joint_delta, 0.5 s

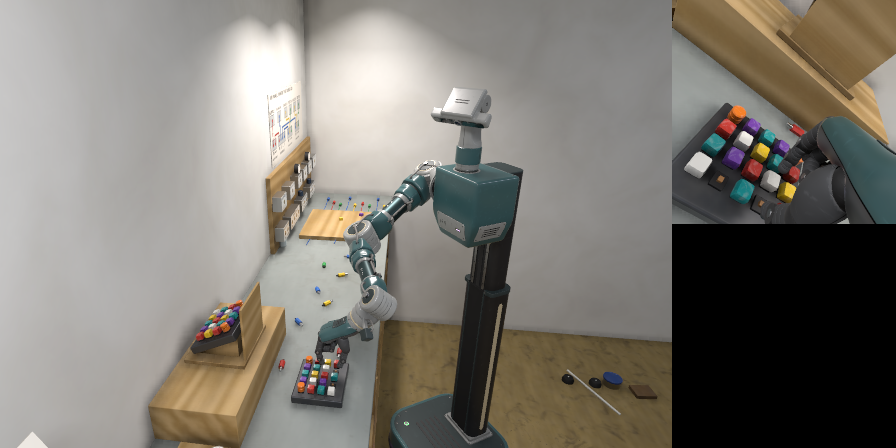R joints 65 -10 -86 64 23 -98 104, 580 163 61, 8 -6 -100, 85 -53 9, 21, tips 15 21 126, 15 68 126, 7 44 67, -10 41 60, -22 41 54. Torso joints 776. Base. Camera 956 1060 866, -37 -84 -39, -91 40 0

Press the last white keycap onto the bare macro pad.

R530514504498613526500491t500507499i500498499m499498506r500500506l500499505 B500500500
